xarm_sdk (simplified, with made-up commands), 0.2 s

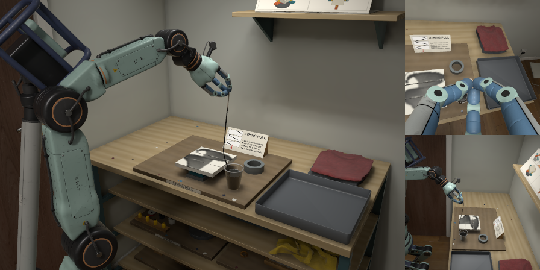R 480 -122 1188, 71 -26 -66, -49 -85 -20, 1, tips 0 -8 149, 8 4 149, -6 5 148. Base. Camera -489 -724 1489, 75 54 -37, 58 -82 -2
arm.set_servo_cartesian([480.4, -121.9, 1187.6, -163.3, -46.8, -42.5])
arm.set_gripper_position(4)
arm.move_thumb(0.0, -7.9, 148.6)
arm.move_index(7.9, 4.4, 149.5)
arm.move_middle(-6.0, 5.4, 148.3)
base.move(0.0, 0.0, 0.0)

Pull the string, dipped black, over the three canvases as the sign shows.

arm.set_servo_cartesian([500.9, -123.6, 1175.5, -163.7, -46.0, -41.5])
arm.set_gripper_position(0)
arm.move_thumb(0.0, 1.5, 144.2)
arm.move_index(-3.7, -2.6, 142.8)
arm.move_middle(3.4, -2.3, 142.5)
